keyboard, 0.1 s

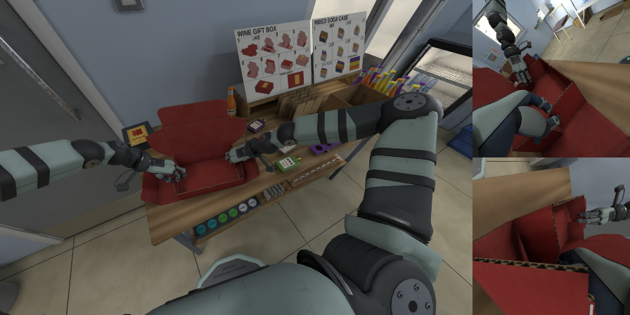R 6 522 405, -3 83 55, -97 11 -21, 1, tips 18 45 99, 20 55 105, 3 62 105, -10 62 103. L -236 510 292, 1 100 -1, -96 1 -28, 10, tips 16 -41 101, 17 -51 104, 3 -76 105, -7 -22 71. Base. Camera 1368, 0 79 62, 100 0 0

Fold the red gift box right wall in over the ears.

R> x1 L> a1 f2 w1 k1 x10
